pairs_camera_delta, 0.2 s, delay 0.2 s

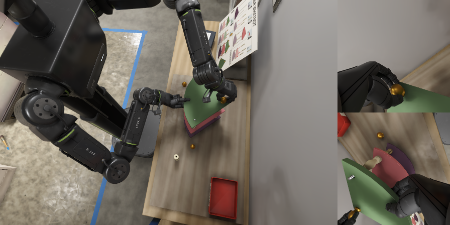R 84 -52 765, 98 -17 -5, 11 33 94, 7, tips 13 30 104, 21 49 105, 6 49 105, -9 36 47, -18 35 42. L 232 -54 721, 8 34 94, -99 -5 10, 20, tips 12 -22 105, 20 -54 105, 5 -54 105, -8 -34 49, -18 -34 44. Base. Camera 941, -8 -34 -94

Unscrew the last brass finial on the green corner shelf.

R: position x=+0 y=+1 z=+0 rotation rx=+0.0 ry=-0.1 rz=+0.0 grip=-7 thumb thumb_x=+1 thumb_y=+19 thumb_z=-8 index index_x=-2 index_y=-7 index_z=-3 middle middle_x=-1 middle_y=-10 middle_z=-5 ring ring_x=+0 ring_y=+0 ring_z=+0 little little_x=+0 little_y=+0 little_z=+0 | L: position x=+0 y=+1 z=-1 rotation rx=-1.5 ry=-7.4 rz=-21.8 grip=-15 thumb thumb_x=+1 thumb_y=-7 thumb_z=-1 index index_x=+0 index_y=+2 index_z=+0 middle middle_x=+0 middle_y=+2 middle_z=+0 ring ring_x=+0 ring_y=+0 ring_z=+0 little little_x=+0 little_y=+0 little_z=-1 | base forward=+0 left=+0 turn_left=+0.0
